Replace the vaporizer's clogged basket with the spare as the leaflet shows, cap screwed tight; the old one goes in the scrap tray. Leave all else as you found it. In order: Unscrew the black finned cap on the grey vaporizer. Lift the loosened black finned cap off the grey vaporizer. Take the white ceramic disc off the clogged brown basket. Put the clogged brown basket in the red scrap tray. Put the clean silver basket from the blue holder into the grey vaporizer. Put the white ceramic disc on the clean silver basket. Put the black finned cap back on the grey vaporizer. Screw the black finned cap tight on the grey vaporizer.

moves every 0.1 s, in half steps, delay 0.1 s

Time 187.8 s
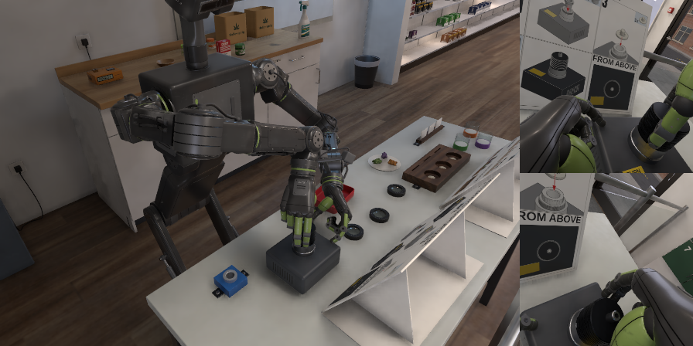C533 R524651416500600500468500405066t515506624i524587625m506587625r490541563l479540556e471577402 L535665427439553441431500572041t515491619i515413622m506457574r490460566l479461560e553648549

R498500501498618501500l500500502 Lt496499500
R498498501500616500500r500500502 Lt496498500
R497500499500618500500l500500501
R496500498499620498500
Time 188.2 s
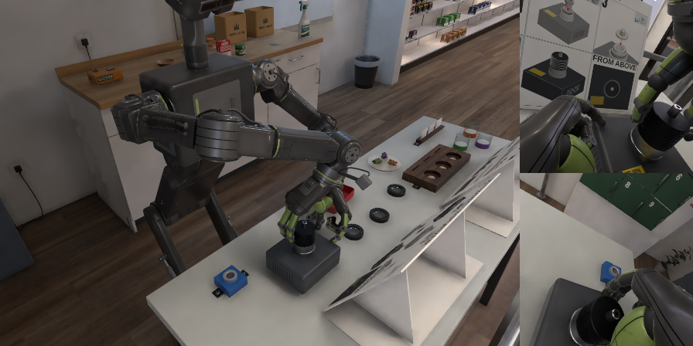C533 R524651416500600500406500466065t515507624i524587625m506587625r490541566l478540558e479583408 L535665428439553441431500572041t515490619i515412622m506457574r490460566l479461560e553648549

R496500498499618498500 Li498499500
R496498498500618500500l501499501
R497498499500618500500e452504454
R497500499499618498500e435504441
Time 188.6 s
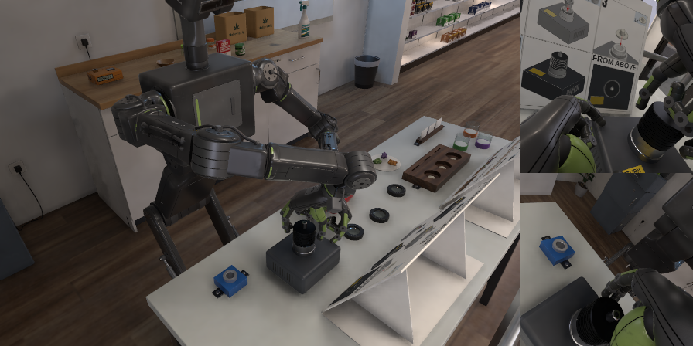C533 R524651416500600500415500553065t515507624i524587625m506587625r490541566l479539559e475589403 L535665428439553441431500573041t515490619i515412622m506457574r490460566l479461560e553648549

R496498498499618498500
R496498498501618497500
R497498499501618497500
R497498499499620498500
